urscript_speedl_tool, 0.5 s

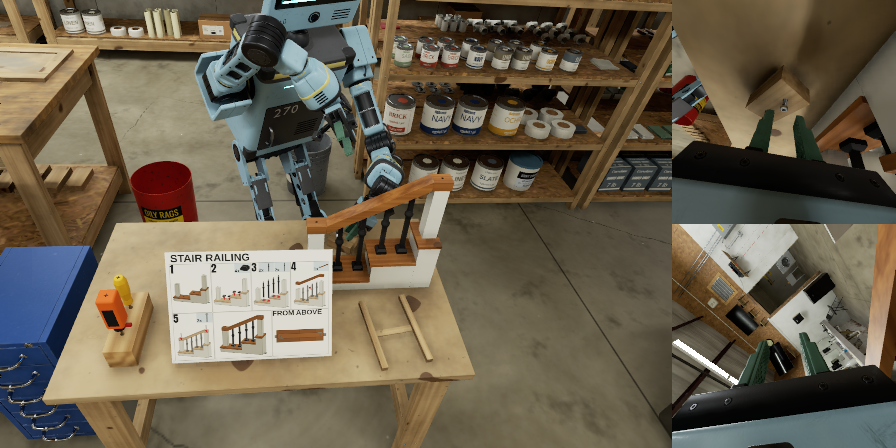R 63 602 1010, 10 0 -100, 47 88 5, 42. L 110 987 1083, -46 88 -4, 9 0 -100, 28. Base. Camera 1058, 4 66 75, 100 -7 0

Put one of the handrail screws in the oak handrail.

speedl(in_tool([0.000, 0.000, 0.000, 0.00, 0.00, 0.00]), a=5) # right
rq_move(157) # right
speedl(in_tool([0.006, 0.001, 0.013, 0.01, -0.01, -0.01]), a=5) # left
rq_move(189) # left
set_base([0.000, 0.000, 0.000])
